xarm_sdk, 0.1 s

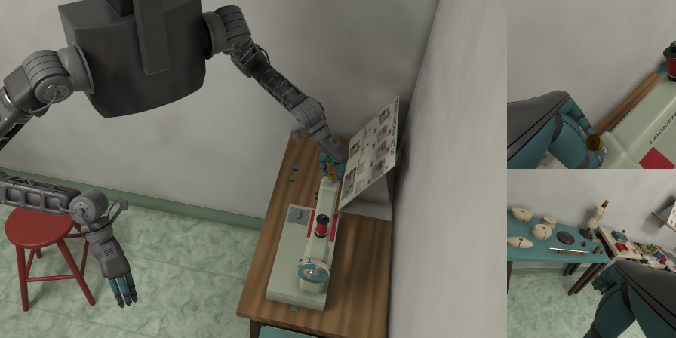R 373 -258 269, 0 0 -100, 100 -1 0, 96, tips 15 -12 123, 21 106 124, 4 106 125, -13 107 122. L 333 448 273, 2 0 -100, -86 -51 -2, 11, tips 15 -27 124, 15 -63 125, 7 -44 67, -10 -42 59. Base. Camera 1165 -375 1355, -62 39 -68, 52 85 2
right.set_servo_cartesian([372.9, -258.3, 269.1, -179.9, -0.1, 89.6])
right.set_gripper_position(850)
right.move_thumb(15.0, -12.0, 123.1)
right.move_index(21.1, 105.7, 124.2)
right.move_middle(4.0, 106.3, 125.3)
right.move_ring(-12.5, 106.7, 121.6)
left.set_servo_cartesian([333.0, 447.7, 272.7, -178.9, -0.4, -59.0])
left.set_gripper_position(97)
left.move_thumb(15.3, -27.4, 123.8)
left.move_index(15.3, -63.1, 125.1)
left.move_middle(6.7, -43.6, 67.1)
left.move_ring(-10.2, -41.6, 59.0)
base.move(0.0, 0.0, 0.0)

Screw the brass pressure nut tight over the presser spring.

right.set_servo_cartesian([373.2, -258.1, 269.2, -179.9, -0.1, 89.6])
left.set_servo_cartesian([333.1, 447.6, 272.7, -178.5, -0.1, -87.0])
left.set_gripper_position(0)
left.move_thumb(15.3, -40.4, 120.8)
left.move_index(17.3, -49.1, 121.1)
left.move_middle(6.7, -43.6, 64.1)
left.move_ring(-10.2, -42.0, 57.0)
base.move(0.0, -0.1, 0.0)
